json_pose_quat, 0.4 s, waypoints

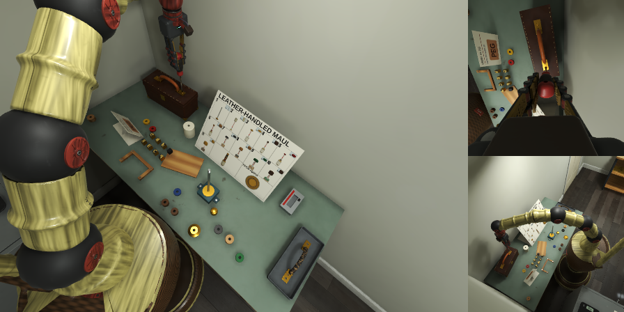R 771 37 298, 0 0 -100, 87 -50 0, 31. Base. Camera 54 -276 886, 50 0 -87, 20 -97 12
{"arm": {"position": [0.771, 0.037, 0.298], "rotation": [0.002, -0.865, -0.502, 0.000], "gripper": 0.031}, "base": [0.000, 0.000, 0.000]}

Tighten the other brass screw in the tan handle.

{"arm": {"position": [0.774, 0.035, 0.296], "rotation": [0.003, -0.999, -0.050, -0.002], "gripper": 0.021}}
